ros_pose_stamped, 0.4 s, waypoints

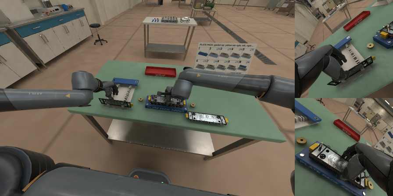R 548 -56 61, 2 7 -100, 100 2 2, 52, tips 17 12 124, 27 81 125, 6 81 124, -16 80 121. L 494 270 102, 0 -7 -100, -100 3 0, 30, tips 17 -23 124, 26 -70 125, 6 -70 125, -15 -71 121. Base. Camera 128 11 542, 65 9 -75, 14 -99 0
right_pose: {position: {x: 0.5480, y: -0.0561, z: 0.0614}, orientation: {x: -0.701, y: -0.712, z: -0.032, w: 0.020}}
right_gripper: {position: 0.0522}
right_thumb: {thumb_x: 0.0169, thumb_y: 0.0122, thumb_z: 0.1237}
right_index: {index_x: 0.0267, index_y: 0.0809, index_z: 0.1246}
right_middle: {middle_x: 0.0056, middle_y: 0.0808, middle_z: 0.1244}
right_ring: {ring_x: -0.0156, ring_y: 0.0803, ring_z: 0.1208}
left_pose: {position: {x: 0.4941, y: 0.2704, z: 0.1024}, orientation: {x: 0.696, y: -0.717, z: 0.026, w: 0.023}}
left_gripper: {position: 0.0301}
left_thumb: {thumb_x: 0.0170, thumb_y: -0.0235, thumb_z: 0.1236}
left_index: {index_x: 0.0256, index_y: -0.0700, index_z: 0.1245}
left_middle: {middle_x: 0.0056, middle_y: -0.0701, middle_z: 0.1247}
left_ring: {ring_x: -0.0147, ring_y: -0.0707, ring_z: 0.1206}
base: {forward: 0.0000, left: 0.0000, turn_left: 0.000}

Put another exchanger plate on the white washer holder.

right_pose: {position: {x: 0.5476, y: -0.0565, z: 0.0884}, orientation: {x: -0.702, y: -0.712, z: -0.033, w: 0.020}}
right_gripper: {position: 0.0372}
right_thumb: {thumb_x: 0.0189, thumb_y: 0.0407, thumb_z: 0.1177}
right_index: {index_x: 0.0257, index_y: 0.0641, index_z: 0.1226}
right_middle: {middle_x: 0.0056, middle_y: 0.0692, middle_z: 0.1225}
right_ring: {ring_x: -0.0156, ring_y: 0.0754, ring_z: 0.1200}
left_pose: {position: {x: 0.4938, y: 0.2705, z: 0.1026}, orientation: {x: 0.696, y: -0.717, z: 0.026, w: 0.023}}
left_thumb: {thumb_x: 0.0170, thumb_y: -0.0231, thumb_z: 0.1237}
left_index: {index_x: 0.0254, index_y: -0.0704, index_z: 0.1245}
left_middle: {middle_x: 0.0056, middle_y: -0.0700, middle_z: 0.1248}
left_ring: {ring_x: -0.0151, ring_y: -0.0706, ring_z: 0.1207}
base: {forward: -0.0001, left: 0.0000, turn_left: 0.000}
